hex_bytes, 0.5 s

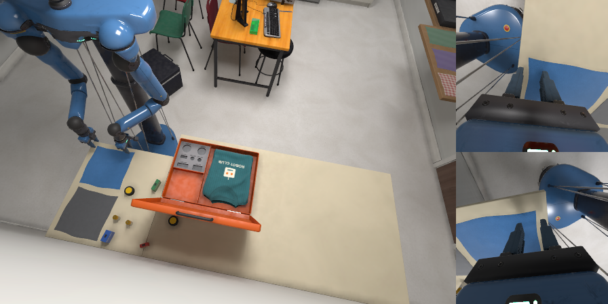R -794 1313 669, -1 100 -3, 18 3 98, 35. L -572 1313 633, 0 100 -4, -18 -4 -98, 36. Base. Camera 1377, 5 90 43, 100 -5 0

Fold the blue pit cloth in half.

7F47EA9C5800800800A148118249BB8008008009E8800800800
